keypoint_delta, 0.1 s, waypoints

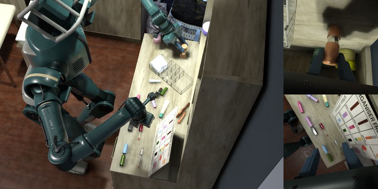R 13 1463 753, 13 96 23, 88 0 -47, 50. L 229 1650 1274, 64 71 -30, 43 -1 90, 30. Base. Camera 1722, 1 86 52, 100 -1 0

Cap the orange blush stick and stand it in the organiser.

R500500500500499500500499501 L500517500495500490505500511 B500500500
